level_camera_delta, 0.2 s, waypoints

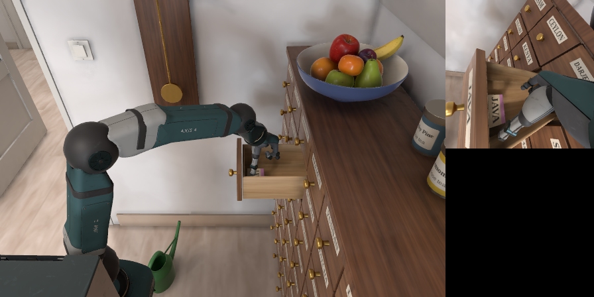R 103 670 730, 2 99 -11, 74 6 67, 68, tips 15 -10 124, 16 103 124, 6 44 74. Camera 752, -3 64 77, 100 4 0

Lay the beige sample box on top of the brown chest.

R492526496499500501498t500501500i500499500m500500500
